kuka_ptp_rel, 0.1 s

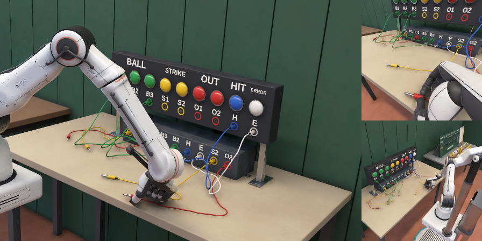R joints 60 42 102 28 76 -118, 419 -289 4, -13 50 -86, 97 23 -1, 0, tips 25 50 154, 26 77 155, 9 62 97, -14 57 87, -30 57 79. Torso joints 522. Base. Camera -699 -1235 755, 78 55 -30, 60 -80 7

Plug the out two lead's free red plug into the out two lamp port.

PTP_REL {A1 -0.69, A2 -1.61, A3 -0.12, A4 -1.58, A5 -0.11, A6 4.19}
SET_thumb({thumb_x -0.1, thumb_y -2.0, thumb_z 0.8})
SET_index({index_x -0.8, index_y 1.7, index_z 2.0})
SET_middle({middle_x 0.0, middle_y 0.1, middle_z -1.5})
SET_ring({ring_x -0.5, ring_y 0.5, ring_z -1.3})
SET_little({little_x 0.0, little_y 0.4, little_z -1.1})
